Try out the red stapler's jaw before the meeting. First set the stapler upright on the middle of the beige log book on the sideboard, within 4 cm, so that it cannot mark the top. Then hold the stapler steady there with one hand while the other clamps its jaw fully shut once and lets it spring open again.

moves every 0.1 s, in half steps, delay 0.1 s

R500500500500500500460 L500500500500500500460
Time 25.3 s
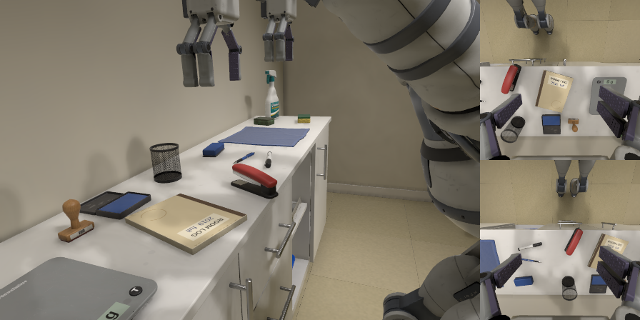C517 R524501448500600500462500408120e577469481 L489508379500600500462500408120e517476323

R492502500500498503460 L502510511501502501460
R476508501498494507460 L509526530503506503460
R453516503498490513500 L514546556503512506500
R432526504499484520460 L520562577504518507463
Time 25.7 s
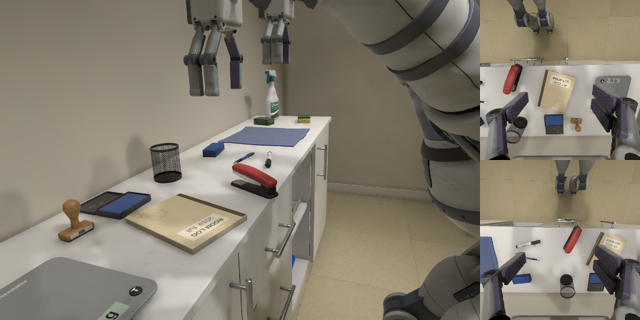C517 R521502448497600499464498407100e576469481 L490512383498600501459500409093e517477324

R416530504499482525460 L523572588505520506500e479514539
R409532503498480527460 L524576593507522507500e477518546
R408532501496478528460 L525576594507522507500e477520552
R408532501498478530464 L525576594508522509500
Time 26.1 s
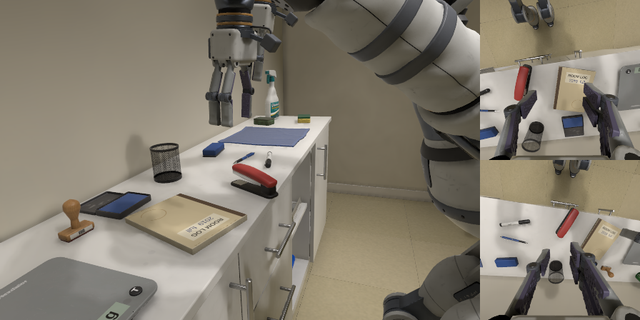C517 R504508449482598497477493403023e572473480 L495526400494600504447500415079e513479331

R409528500498478530500 L525576594508522509500
R409528500498480530500e472536505 L525576594508522509500
R409528500498480530500 L524576596508522509500
R411528501496480528500 L524576596508522509500e489532573
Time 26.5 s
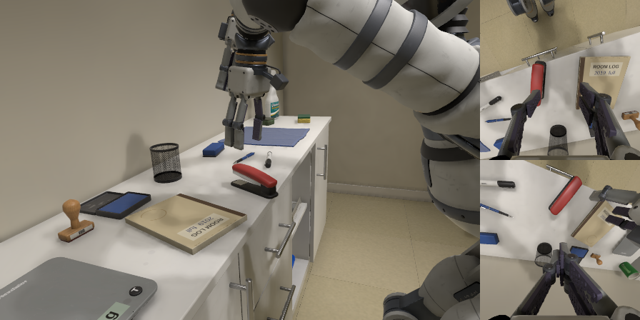C517 R487514449465593492493488401000e566479480 L500541419489599509435500424068e510482344

R424524500498482524500 L521568584508520506500
R442518500499486520500 L518554568507516504500
R466508499500492514500 L510534543506510503500
hold
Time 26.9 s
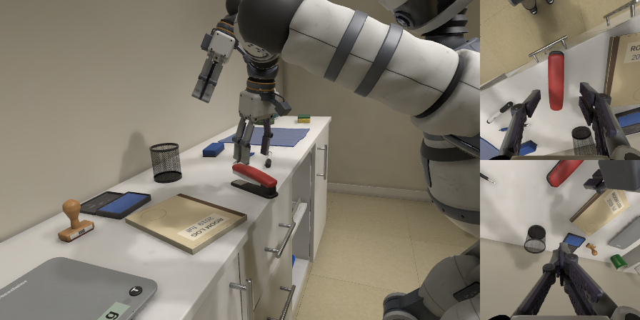C517 R472519449453587486506487401000e560486480 L504554435487598514426500433068e509488360

R497500500
L500500500501500501500
hold
hold
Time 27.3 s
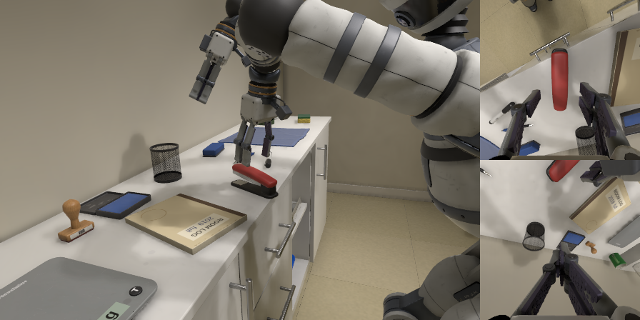C517 R472519449452587486507487401000e561486480 L504555435486598515425500433068e509488360

L497516503
L494536505
L491556508e490532512
L490562510
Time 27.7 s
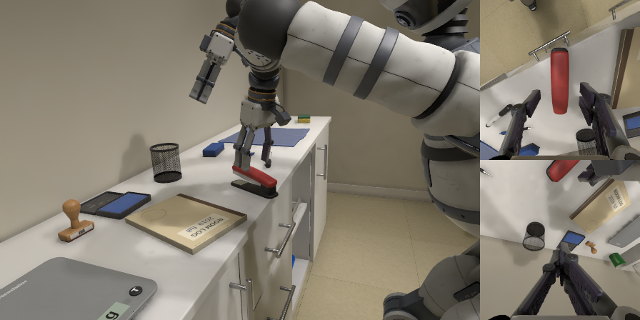C517 R472519449452587486506487401000e561486480 L503561436486598515425500433068e508492361

L493550507
L497530506501500501460
L499514501501500501460
L499506501500500500460
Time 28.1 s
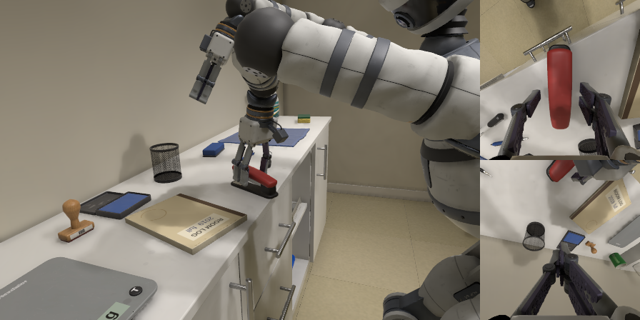C517 R472519449452587486507487401000e561486480 L503568438486598515425500433068e507495363

hold
L500500500500500500460
L500500500500500500464
L500498500
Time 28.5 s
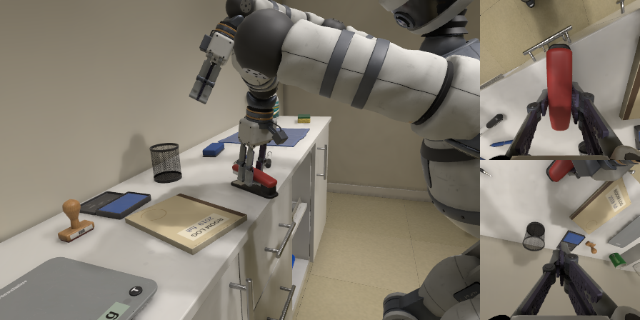C517 R472519449452587486507487401000e561486480 L502569438486598515425500433034e507496363

R497506494 L497486497500502500500
R496512484 L493468493500508500500
R493524469 L482452481500514500500
R490534457 L470448468500522500500
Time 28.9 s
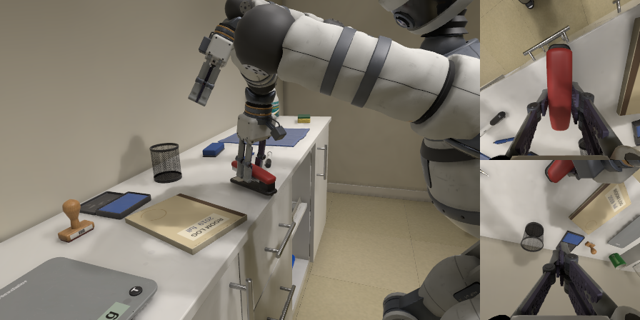C517 R472520447452587486506487401000e560487480 L501565437487598516423500436034e507494362

R485542449 L452462449500530500500e485504434
R485546446 L436482431500536500500e480520423
R485546443 L425498420500538500500e481528419
R485546443 L421502418500540500500
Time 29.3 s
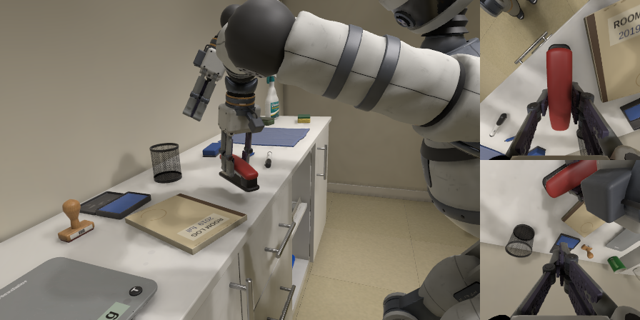C517 R469529437452587486506487401000e557489475 L491558426490598519411500454034e504494350

R485546443 L423504418499540499500
R485544443e476522465 L422502420499540501500
R486544447e476528468 L427506423499536501500
R487540451e483522470 L433510429499532501500
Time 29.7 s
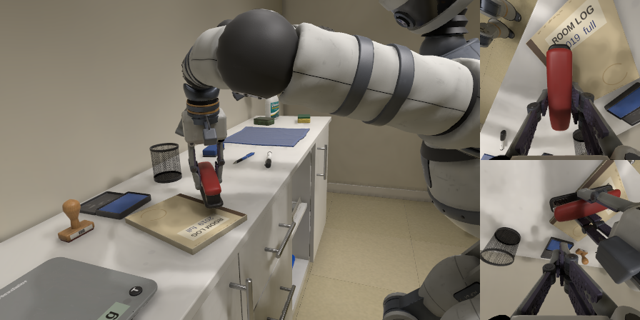C517 R465539424452587486506487401000e550494467 L473559408497598521402500483034e502501334

R491530462 L447512443499526501500
R494518476 L460510461499518501500
R499510490 L479506481499510501500
R500504497
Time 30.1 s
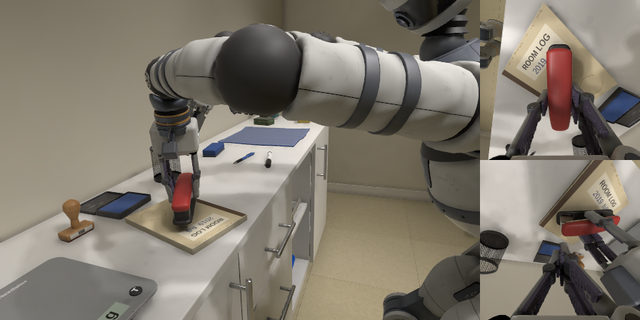C517 R464544419452587486506487401000e548496463 L465562399500598521400501496034e502504331

hold
hold
L500498500
R500500500 L500500500
L500508500
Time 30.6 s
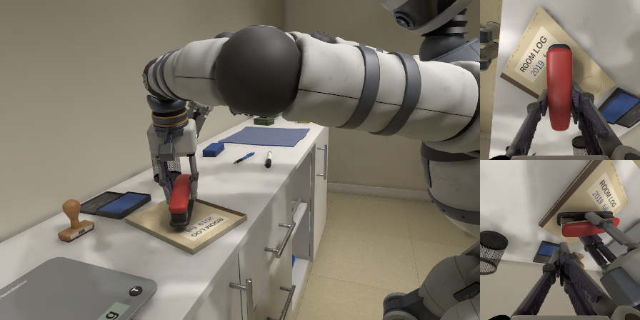C517 R464544419452587486507487401000e548496463 L465562399499598521400500497034e502504331

L500516500
L500518500
L500516500500500500528
hold
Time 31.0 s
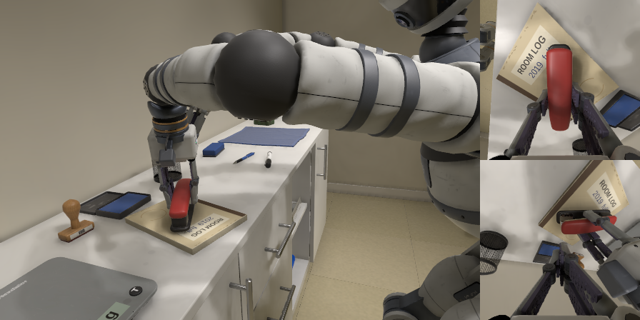C517 R464544419452587486507487401000e548496463 L465565399499598521400500497034e502505331

L501504499
hold
hold
hold
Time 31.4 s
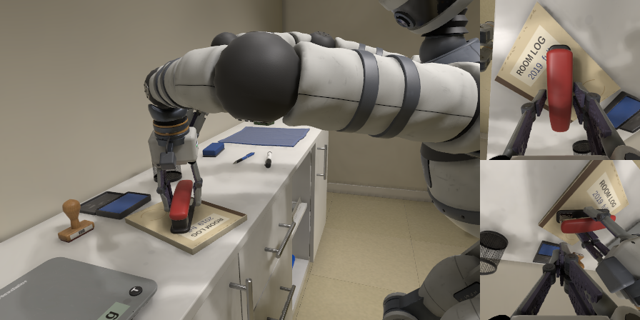C517 R464544419452587486507487401000e548496463 L465566399499598521400500497058e502505331

hold
hold
R497510491 L500506486492500500500
R495524483 L501510472480500499500e498502507
R492540474 L501516458472500499500
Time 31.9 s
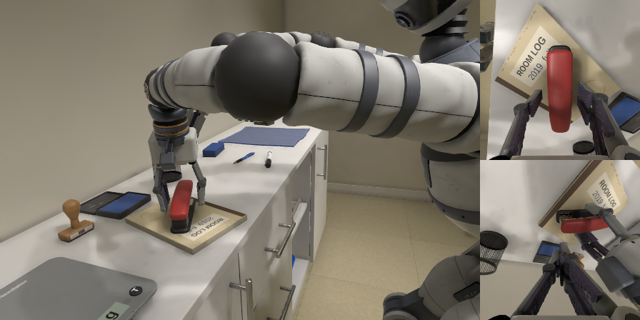C517 R463545418452587485507487401000e548497462 L465567397499599517400500497062e502505331

R491548473 L500520453472500499500
R495542480 L500520462480500499500
R498528489 L499516476489500500500
L502508490
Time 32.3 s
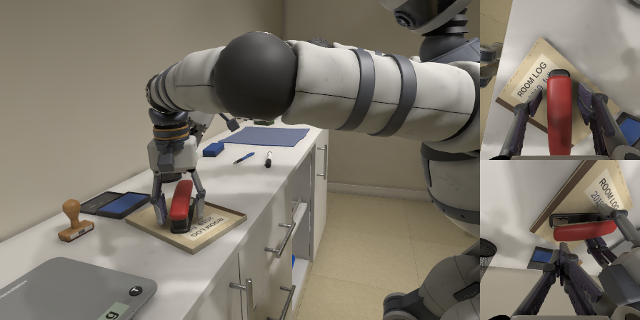C517 R462553413452587486506487401000e546500458 L465570389500600501400500497062e502505332

R500504500
hold
L500500500500500500460
L500500500500500500460
L500500500500500500460
hold
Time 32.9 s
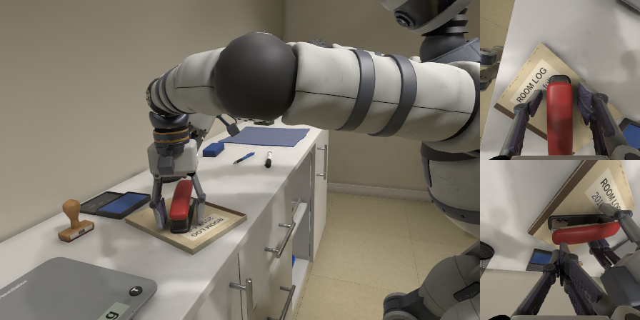C517 R462554413452587486507487401000e546500458 L465571389500600500400500497062e502505332

hold
L500500500500500500460
L500500500500500500460
hold
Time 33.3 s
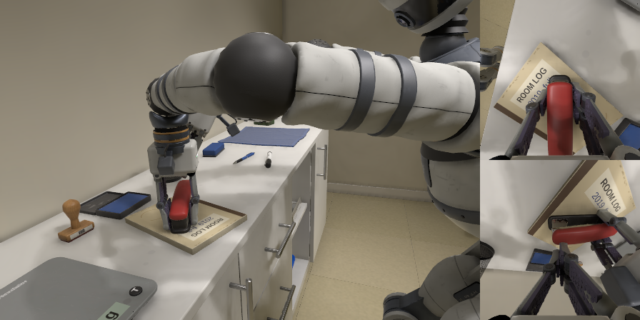C517 R462554413452587486507487401000e546500458 L465571389500600500400500497037e502505332

R500502500
R500510500
R501520501
R500526503 L500502500
R498526504
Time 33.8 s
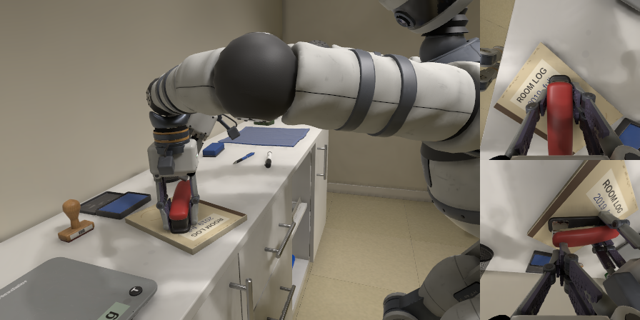C517 R462556413452586485507487401000e546501459 L465571389500600500400500497037e502505332

R498532504e496522507
R498532504
R500532503 L500504500
R499530501
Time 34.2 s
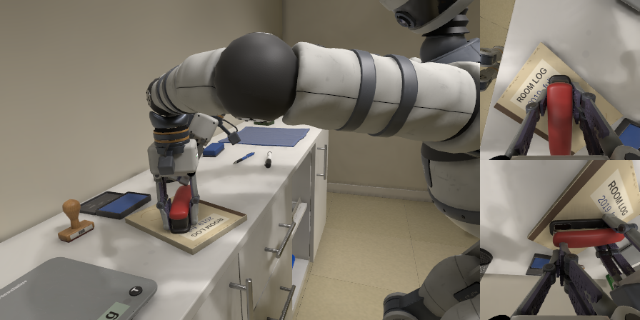C517 R462559414452586485507487401000e545504460 L465571389500600500400500496037e502505332

R499528501
hold
hold
R499508499
R500494497
